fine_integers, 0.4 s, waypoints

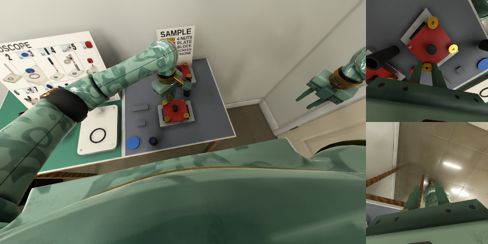R 301 -553 139, 1 0 -100, -87 -49 -1, 37. L 448 -18 110, 0 0 -100, -54 84 0, 24. Base. Camera 122 -12 575, 39 -8 -92, -19 -98 0
30137,-55324,13870,-27051,15879,-210,3679,44834,-1813,11014,8901,-30112,-20,2421,0,0,0

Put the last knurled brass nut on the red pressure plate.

30118,-55309,13836,-27042,15874,-211,3679,46024,-7471,8554,12168,-28891,214,0,-2,-11,0
